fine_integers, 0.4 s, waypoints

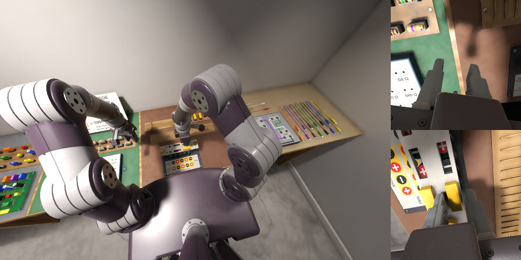R 342 -31 105, 0 0 -100, 100 -1 0, 28. L 398 245 135, -1 0 -100, -33 -94 0, 33. Base. Camera 9 -14 754, 51 -11 -85, -22 -98 0
34157,-3106,10469,22290,22095,-55,2775,39804,24451,13508,30963,-5247,-115,3330,0,0,0

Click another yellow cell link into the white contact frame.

39543,-5596,11858,26515,16819,-53,2775,39714,24417,13552,30924,-5295,-115,3330,24,20,-6
